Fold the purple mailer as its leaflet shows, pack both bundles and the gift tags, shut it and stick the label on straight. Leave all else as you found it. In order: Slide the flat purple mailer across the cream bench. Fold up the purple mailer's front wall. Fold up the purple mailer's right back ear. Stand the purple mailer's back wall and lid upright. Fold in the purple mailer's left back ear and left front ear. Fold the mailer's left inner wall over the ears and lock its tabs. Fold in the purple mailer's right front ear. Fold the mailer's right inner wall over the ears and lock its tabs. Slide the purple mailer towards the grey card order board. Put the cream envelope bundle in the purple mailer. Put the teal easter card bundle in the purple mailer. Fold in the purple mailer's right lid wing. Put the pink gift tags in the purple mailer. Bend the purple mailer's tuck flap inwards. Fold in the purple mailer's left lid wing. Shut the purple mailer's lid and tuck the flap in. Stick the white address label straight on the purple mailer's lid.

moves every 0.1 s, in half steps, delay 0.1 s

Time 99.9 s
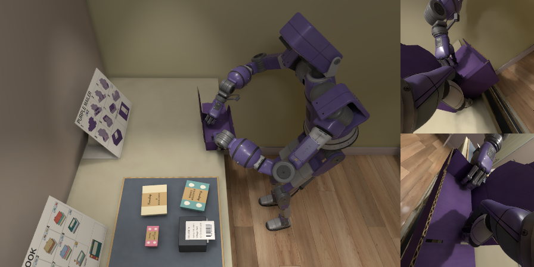C547 R523797544471595513463501407002t514536623i521550622m504555624r487553622e594744614 L530796497489599499507500400020t514462624i521428625m504426625r487430621e592752429

Li500502500
Lt504486495m500501500r500501500
Rt502502500 Lt504484495i500503500m500502500r500503499
Rt502501500 Lt505480492i500506499m500503500r500504499
Rt502500500i501507503 Lt506473488i500510498m500505499
Rm500501501 Lt506472487i500510498
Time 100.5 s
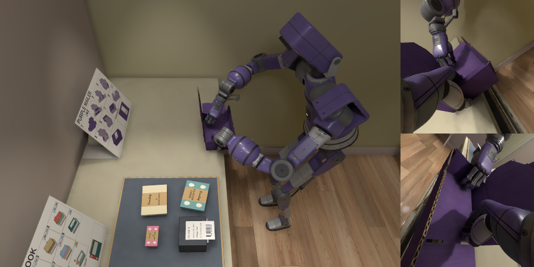C547 R523797544471595513463501407002t513536623i520550622m504555624r487553622e594744614 L530796496490599497507498400015t514460623i521431625m504429624r487431621e592752430

Lt506472487i500509498m500504499r500503499
Rt502503500i500506503m500499500 Lt506473486i500509497r500504499
Rt502505500i500505503 Li500508498
Lr500501500
Lt505475487i499505499r500498501
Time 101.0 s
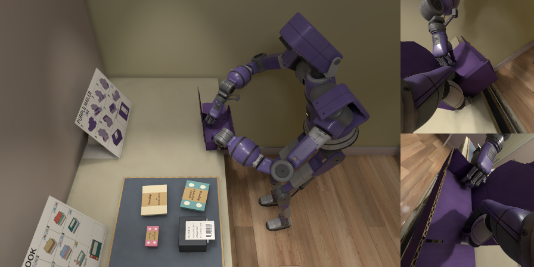C547 R523797544471595513463501407001t513536623i520550622m504555625r487553622e594744614 L530796495490599497508498400006t514456622i521436624m504434623r487435621e592752429

Rt502502500i500506503m500501500 Li499504499
Rt502500500 Li499505499r500499500
Ri501507503
Rt502498501
Ri501508504m500501501 L499500512510502500500t506474486i500505498r500501500
L498500508518504502500
L499500506520504503500
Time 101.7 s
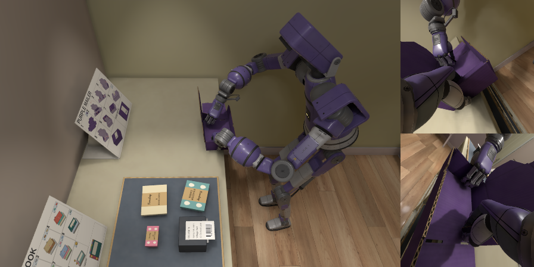C547 R523797544471595513463501407002t514536623i521550622m504556625r487553622e594744614 L531796495489599501507501400005t514456622i520436624m505434623r487434621e594753428

L499500506520504503500t506476487
L499500506522502503500t506478488r500499500
Rt501498501 L499498504520502503500
Lt505477488i500508498m500503499r501504499
Lt505478489i500509498
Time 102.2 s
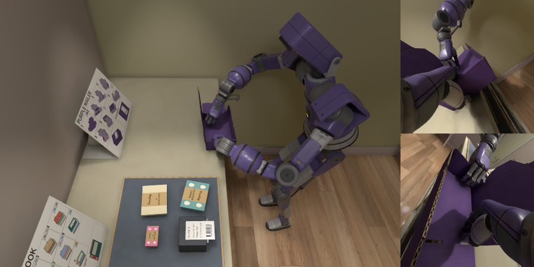C547 R523796544471595513463501407002t514535623i521550622m504556625r487553622e594744614 L531796494487598517505518402004t514453621i521434624m504433624r487432621e598755427

Lm500504499
Lr500504499
Lt506478489
Ri500509504
L498498508503500503500t505481491i500507498m500503499
L498498510501500515500t504486494i500504499m500501500r500503499e511502486
L496496509498500526500t504490496i500502500m499500500
L496496507497500532500t503492497i499500500m500499500r500502499
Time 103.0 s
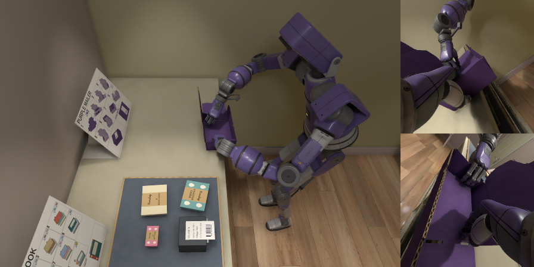C547 R523797544471595513463501407002t513535623i520550622m504556625r487553622e594745614 L530796495480597516504517402005t515454622i521434625m504433624r487434621e600755424

Rt502497501 L494496507496500534500t502493497i500499500r500501500
L494498507496500536500t500494498i500498500m500498501
L492498506496498534500t499495498m500498501
L493498504496498534500t497495498
L491498504496498536500t497495498m500499500
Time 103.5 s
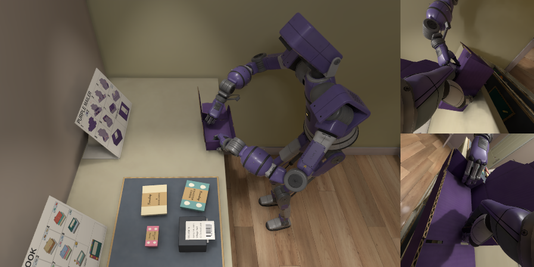C547 R523797544470595512463501407002t513535623i520549622m504556625r487553622e594745614 L529795495453587512500513401010t518456623i521431625m504431625r487433622e608758421

L491498504496500534500t497496498
L491498504497500530500t497496498
L493500504499500520500t497495498
L495504503
hold
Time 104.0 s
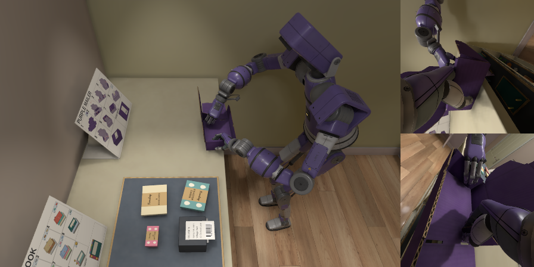C547 R523797544470595512463501407002t513535623i520549622m504556625r487553622e594745614 L528794495434574510497511401012t517458623i521431625m504430625r487433622e613760420

Lt497494498
L495506503499500504500t498490497i500502500
L495510503498500510500t499481492i500508498m500503499r500502499
L498516501499500514500t501473486i500513496m500506498r501504499
L498520501498500516500
L499526504496502518500t500473486i499508498m500505499
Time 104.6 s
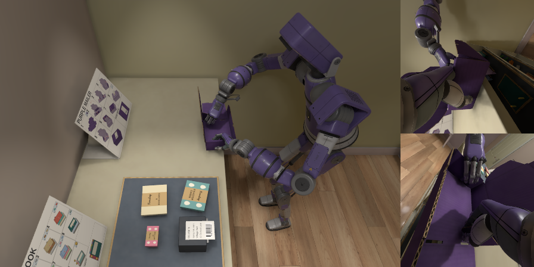C547 R523797544470595512463501407002t513535623i520549622m504556625r487553622e594745614 L528793495430571509499511401005t518456623i522436624m504435623r488435621e614761420

L499526504496504516500t501475488i499511497r500503499
Lt501475487
Lr500503499
hold
L500528502
L500530502
L499534504
hold
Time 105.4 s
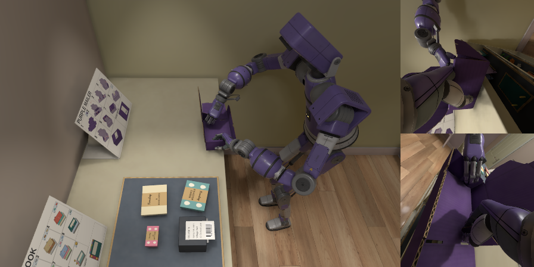C547 R523797544470595512463501407002t513535623i520550622m504556625r487553622e594745614 L528793495430570509499511401004t518456623i521437624m504436624r488435621e615761420

hold
L500538502t501474487
L500540502
hold
hold
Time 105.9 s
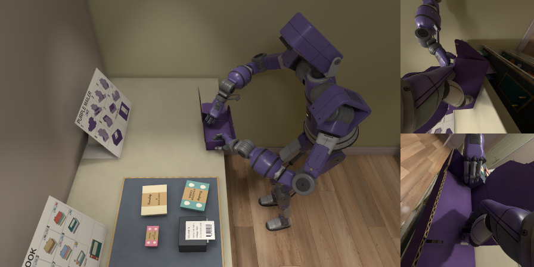C547 R523797544470595512463501407002t513535623i520550622m504556625r487553622e594745614 L528794495430571509499511401004t518456623i521437624m504436624r488435621e615761420

L500544502
L500546502
hold
L500546502
hold
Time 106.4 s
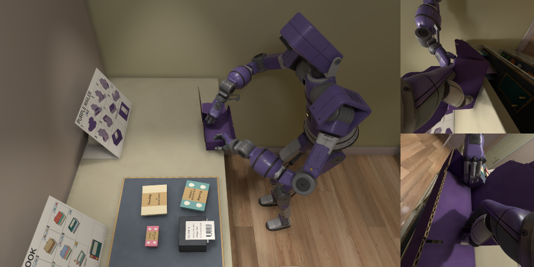C547 R523797544470595512463501407002t513535623i520550622m504556625r487553622e594745614 L528794495430571509499512401004t517456623i521437624m504436624r488435621e615761420

hold
L498534501495504511500
R497536512 L498522501496504507500
R497526512 L498508500497504505500
R498516510 L498498500497504503500
R498506510 L498496501
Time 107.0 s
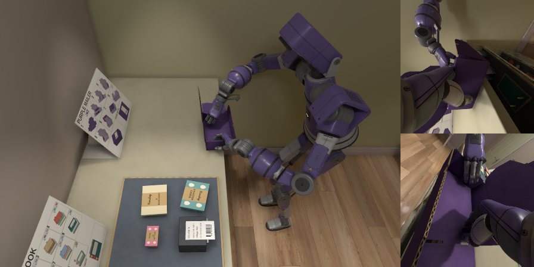C547 R523796544471595513463501407004t513534624i520550622m504556625r487553622e594745615 L528794495432573508499510401004t517455623i521436624m504435624r488435621e614761420

R498498508 L498496501501502506500i499512496
R497498503t500501500i501507502m500503500r500507500
hold
Ri500502501m500498500r500501500
Rr500494500
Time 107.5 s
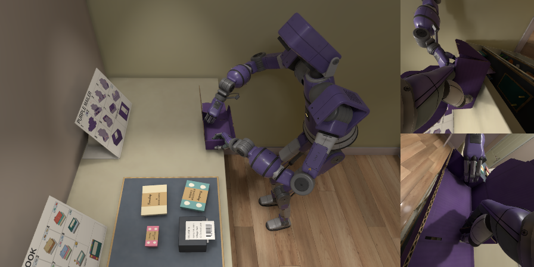C547 R522795546471595514463502407009t515533624i521556625m504559625r487558622e594744615 L527793495431572508498509400004t517455623i521436624m504435624r488435621e614761419

Rt500501500
Ri500502500
Rt501507498i500499499m500498499
Rt502517494i500493497m500496497 Lt501476488
Rt503526489i500488495m500493496
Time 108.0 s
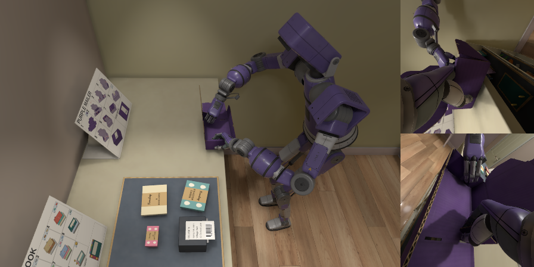C547 R522795545471595513463502407003t515536624i521555624m504554625r487552622e594744615 L527793495430571508498509400004t517455623i521436624m504435624r488435621e614761419

R502504500t502521491r501496498
Rt501514495i499492497m500496499
hold
Rm501496498
Rt502517493i500490496m501495497
R500508500t502520491i500489495m501494497
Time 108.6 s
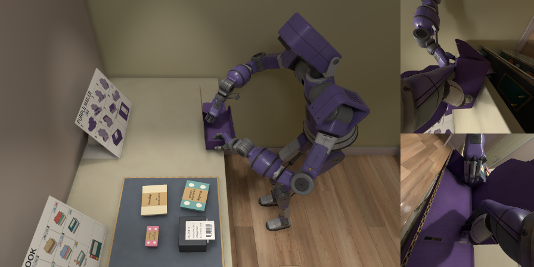C547 R522795545472595514463502407000t516540623i520554624m504553624r488552621e594744615 L527793495431571508498510400004t517455623i521436624m504435624r488434621e614761419

R500518500t502522490i500487495
R502526500
R501532502t502523489m500493497
R503536505t502524489
Lt500475487i500514495m500505498
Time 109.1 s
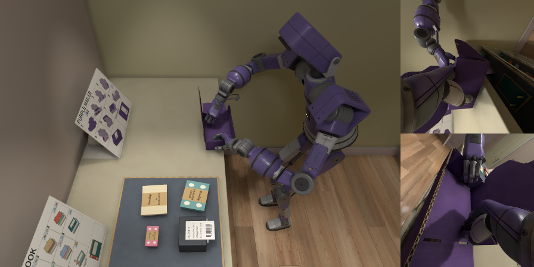C547 R522796545470595512463500407000t516539623i522551623m504551624r488550621e594744614 L528793495431572508498509400004t518455623i521436625m504435624r488434621e614760420

hold
hold
R498502501500500500500
hold
R496504499
hold
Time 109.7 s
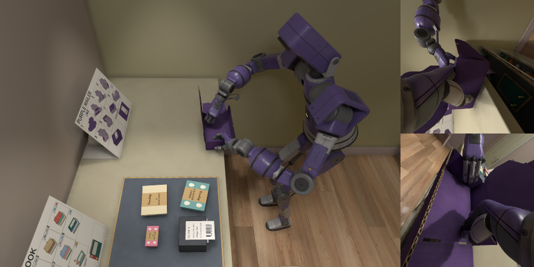C547 R522796545470595512463500407000t517539623i522552624m504551624r488550621e594744615 L527793495431572508498510400004t518455623i522436625m504435624r488435621e614761419

hold
R500500500500500500500 L500502500
hold
Ri497487494
hold
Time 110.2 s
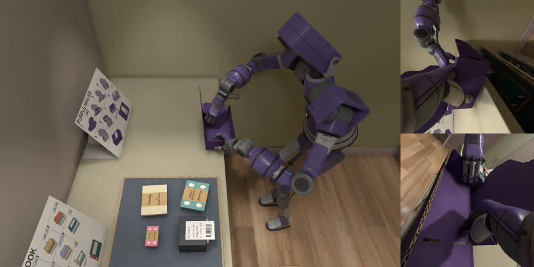C547 R522795545470595512463500407000t516540623i522552624m504551624r488550621e594744615 L527793495431572508498510400004t517455623i522436625m504435624r488435621e614761419

R500500500
hold
hold
hold
Rt502520491 L500504500501500496500
R500504502t501510497i501494498m500497499r500499500 L498504500501502494500
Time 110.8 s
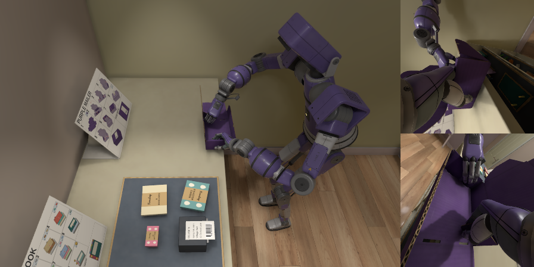C547 R522795545470595512463500407000t516540623i519553624m504552624r488550621e594744615 L527793495431571509498510401004t517455623i522436625m504435624r488435621e614760419

R501516502502500499500t500499500i500501500m500501500r500501500 L498504500501502494500
R503526505503500497500 L499506498499500494500
R503518505503500497500t500499500i499502500m500502500r500502500
R503508505t500499500i500504501m500503500r500503500 L499504498500500498500t499475488
R503498505
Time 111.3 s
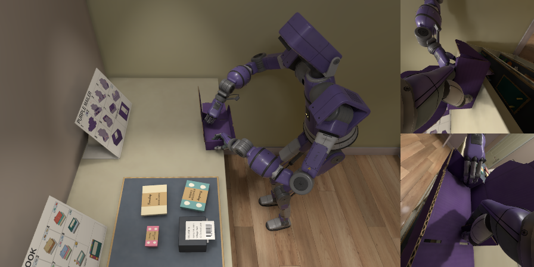C547 R522796545471595513463501407001t515537624i518554624m504553625r488552621e594744615 L527794495434574509498510401004t517454623i522436625m504435624r488434621e612760419

R501490502i500503501
R500490500i500502500
Ri500500499
Ri500499500
Ri500499500
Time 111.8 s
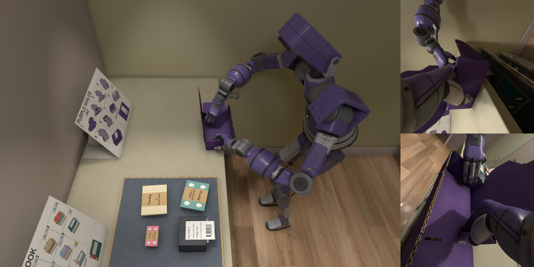C547 R522795545472595514463502407004t515536624i519556624m504556625r488554621e594744615 L527794495434575510497511401004t517454624i522436625m504435624r488434621e612760419

hold
hold
R500500498
R502500499
Rt501500499
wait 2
R500500500
Rt499500502i502498501m500496501r500497500
hold
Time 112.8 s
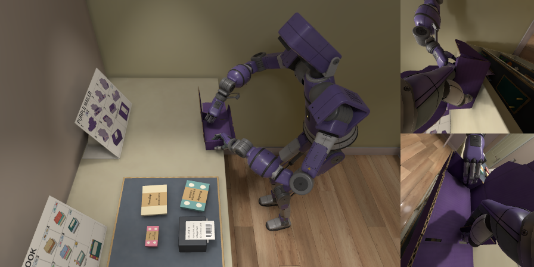C547 R523794545472595514463502407005t516536623i519556624m504556625r488554621e594744615 L527794495434575510497511401004t517454624i522436625m504435624r488434621e612760419

Rt499502501i502497500m500496500
Rt500505500i501495500m500497500
Rt500507498i500497499m500498499r500496500
Rt502517493i499492496m501495497r500498499
Rt503527487i499488493m501492495r501496498
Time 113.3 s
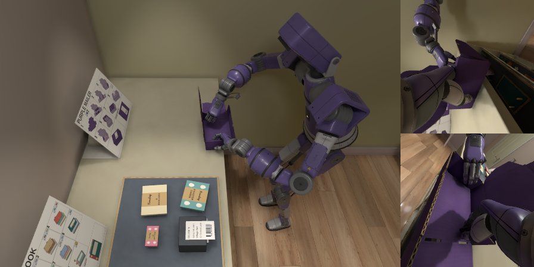C547 R523794545472595514463502407000t515538624i521552625m504552625r487551622e594744615 L527794495434575509498510401004t517454624i522436625m504435624r488434621e612760419

Rt503528487i499487493m501491495r501495498
Rt503526488i499486494r501496498
Rm500490495
Rr501495498 Lt501476488i498515495
Rr500496498
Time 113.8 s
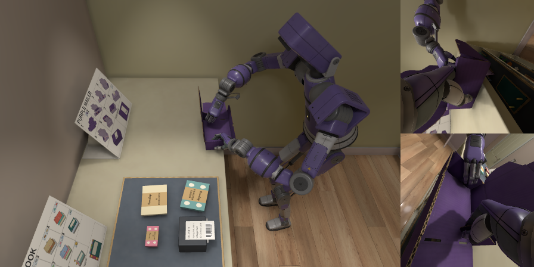C547 R523794545472595514464502407000t515540624i518552624m503551625r488551621e594744615 L527794495434575510497511401004t517454624i521436625m504435624r488434621e612760419

R498506501
R498516501 L498504500
R500524502
R499534504
R499534506
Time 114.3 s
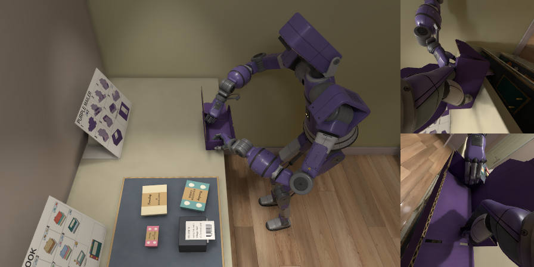C547 R523796544470595513464501407000t515539624i518551624m503550624r487549620e594745614 L527794495434575509497510401004t516454623i520435625m504434624r488434621e612760419

Rt503527487m502493497r501499500
hold
hold
L498508500499500504500
L498514501500502508500
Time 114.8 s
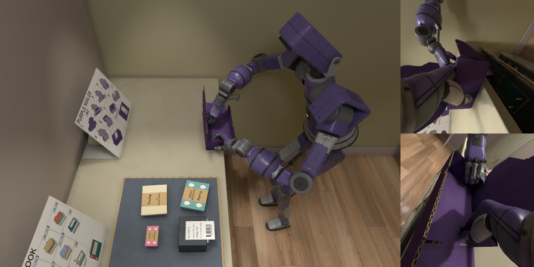C547 R523796544470595512463501407000t515539624i518551624m505550625r488549621e595745615 L527794495433573509497510401004t516454623i520435625m504434624r488434621e613760419

L498518501499502512500
L498522501499502512500
L498524501498502510500t502474487i500514496
hold
hold
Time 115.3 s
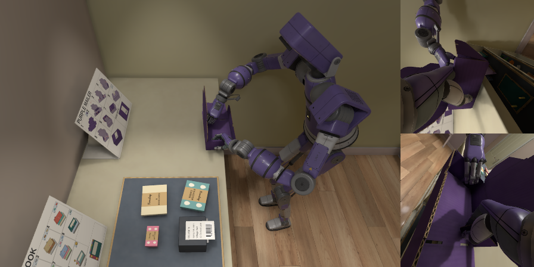C547 R523796544470595512463501407000t515539624i518551624m505550625r488549621e595745614 L527794495431572510497511401004t517454624i520436625m504435624r488434622e613760419

L498528501
L498532501
hold
hold
R499524506t502521491i501489495m499494497 L498524500496502507500t502480491i500510497m500504499r500503499
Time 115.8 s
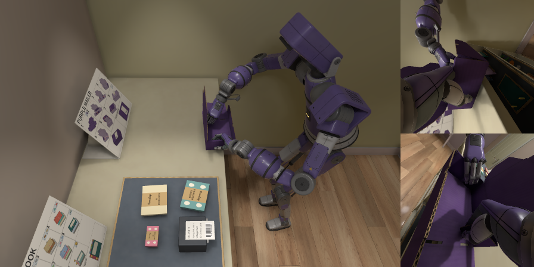C547 R523796544470595512463501407000t515539624i518551624m505550625r488549621e595745614 L527794495431572510497512401004t516454624i520436625m504435624r488434622e613760419

R500518502t501507498i501497499m500498499r500499500 L498514500497502505500t501493497i500504499m500501500r500501500
R502512500t500499500i500501500m500501500r500501500 L498506500499500504500t500501500i500499500m500499500r500499500
R504506501t500499500r500502500 L498498500500500502500t500501500i500499500m500499500r500499500
R509498514t500499500i500502500m501502500r500503500 L498494500497498493500t500502500i500498500m500498500r500498500
R514492530t500499499i500503500m501503500r500503500 L499492504494498482500t500502500i500498500m500498500r500497500
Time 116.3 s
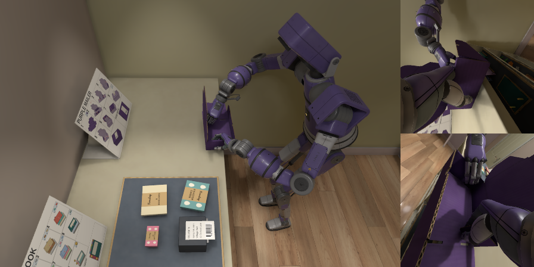C547 R524796546472595514463502407002t515536624i518553624m505553625r488552621e595744615 L527793495436576508499510401009t516457624i520433625m504432624r488432622e612760419

R514486538t500495499i500506500m501508500r500507501 L500490508493496476500t500508500i500495500m500494500r500494500
R516480539499500498500t500489500i500512501m500509500r500511500 L502492511492496473500t500520501i500488500m500488501r500490500
R523448532494506488500t500482500i501514501m499513500r500518500 L502494509492496471500t499525501i500482500m500483501r500488500
R534418522489510477500t500481500i501516501m499515500r500518500 L502494509492496471500t499524500i500483500m500483501r500487500
R550428516486512472500t500484500i501519501m499516500r500516500 L501496506492496471500i500491500m500490500r500490500
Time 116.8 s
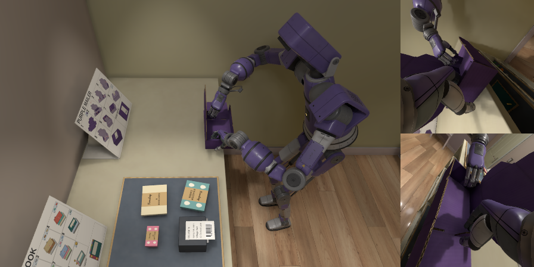C547 R531782554482598509459501409039t515516624i519571625m505570625r488573622e599734624 L528792497457590501504503400056t515484625i520413625m504413626r488416622e603757424

R566452518484512474500t500492500i502515500m499515500r500512500 L502496509494496472500t500508500i500499500m500497500r500496500
R578478518486510474500i502509500 L505502512494498472500i500503500m500502500r500501500
R578494518487510476500 L508506516496498472500i500505500m500503500r500503500
R551534512492506484500 L510508517498498473500m500504500
R519564505 L510508517498500473500m500504500
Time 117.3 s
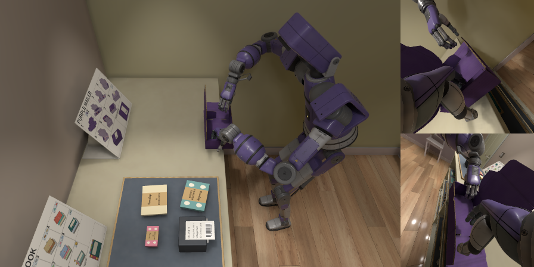C547 R548780558500600500452500412057t515511624i521583625m504582625r488583621e608720632 L531792500478598497506498400059t515489625i520417625m504414625r488416622e595755430

R502554499 L510510519498500473500
L508510516498500473500
R500502500 L509510512497498479500
L508512510497498485500
R500502500 L503516505500500492500
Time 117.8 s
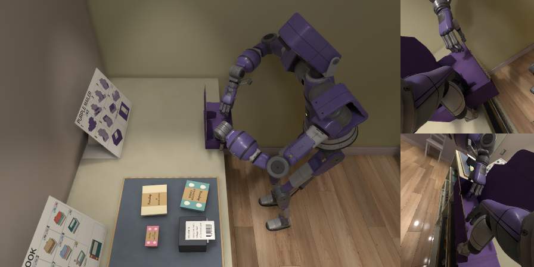C547 R548787557501600500452500412057t515511624i521583625m504582625r488583621e608723631 L534795503499600494506494400057t515489625i520417625m504417625r488416622e589753436

L500518502
L500520498
L500526498
L501526496i501499500m500499500
hold
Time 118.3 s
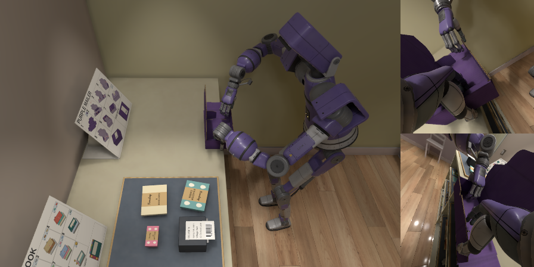C547 R548787557501600500452500412057t515511624i521583625m504582625r488583621e608724631 L534796504500600497506497400055t515489625i521419625m504419625r488416622e590754437

Li501497501m500498501
Li500497501m500497501
Li500496501
Li500496501m500497501
R496500501 Lm500496501
Li500495502m500496502
R496500501
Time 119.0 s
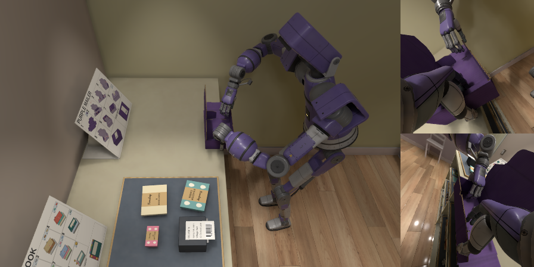C547 R548787557501600500452500412057t515511624i521583625m504582625r488583621e608724631 L534796504500600498506498400055t515489625i521419625m504418625r488416622e590754437

Li500495501
Li500494500m499496501
hold
R504500501500492500500
R515500499500478500500 L501528496
R519500496500476500500 Li500493500m499496501
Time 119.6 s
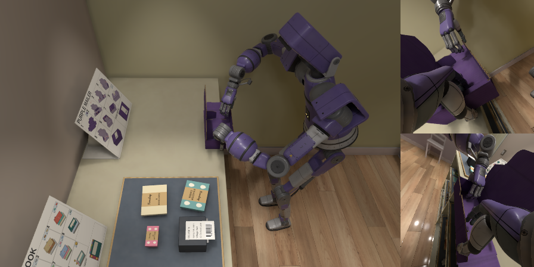C547 R549787558500600500456500410057t515511624i521583625m504582625r488583621e608723631 L534796504500600498506498400055t515489625i521419626m504418625r488416622e590754437

R516502493500484500500
R508502492500482500500 Lm499495501
R500502492500472498500 L503528497i499493500
R492502492500462498500 Li499492500
R490502491500460498500
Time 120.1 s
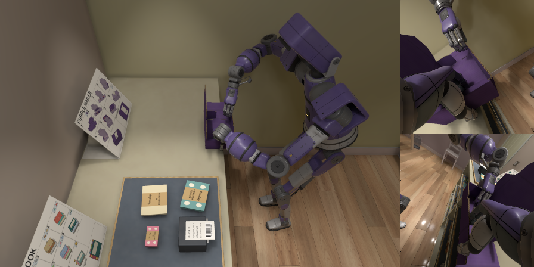C547 R551787556500600500476500403056t515511624i519581625m504582625r488583621e606727629 L534796504500600498505498400055t515489625i521419625m504418625r488416622e590754437

R490502489499458498500i503502500
R491502488499458498500 L500528498
R491504486500458498500t499501501i503504501 Li500492501
R492504482500458498500t499502501i504506501
R491504467500468500500i504507501 Li499491501m499494502
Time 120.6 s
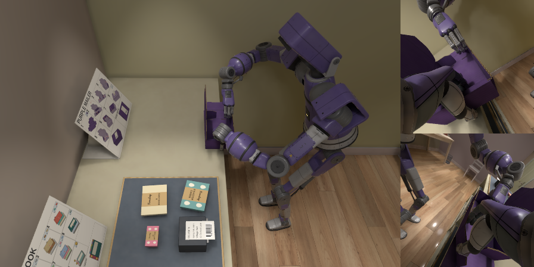C547 R547787554500600500512500401056t516510624i520578625m504582625r488583621e597735622 L534796504500600498505498400055t515489625i521419625m504418625r488416622e590754437

R492504449500488500500i504508500 Li499490500
R496506439500510498500t498503500i503508500e477518476
R497506442500522498500i502508499
R500506449500528500500t500503499i499497499m500499500r500496500 Li499490500
R502506457500528500500t501510499i498489499m500497500r500493500 Li499489500
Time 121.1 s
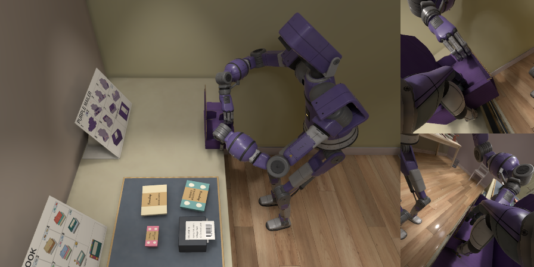C547 R546788542501600500510500401060t514509625i523586626m504582625r488583621e592740616 L534796504500600498505498400056t515489625i521418625m504417625r488416622e590754437

R501504469498522500500t502519498i498483499m500494499 Lm500495502
R500504484t502500500i499502500m500501500r500504500
R497502495500504500500
Rt501489501
R498502501t501492500 Li499489500
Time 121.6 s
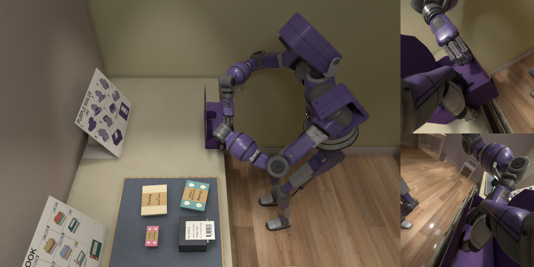C547 R546788536500600500497500400053t514513624i521581625m504582625r488582622e592741615 L534796504500600498505498400056t515489625i521418625m504417625r488416622e590754437

hold
Rt502497500 Li499488500
hold
Rt502500500
Rt502501500
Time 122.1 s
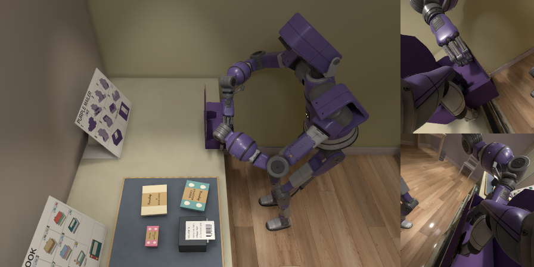C547 R546788536500600500497500400059t515508624i521582625m504582625r488583622e592741615 L534796504500600498505498400058t515489625i521415626m504417625r488416622e590754437

R497502503
Rt502501500 Li500492500
Rt502502500 Li500494500
Li500496500m499495502
R496500507t500503500i500497500m500497500r500497500 Li500497500
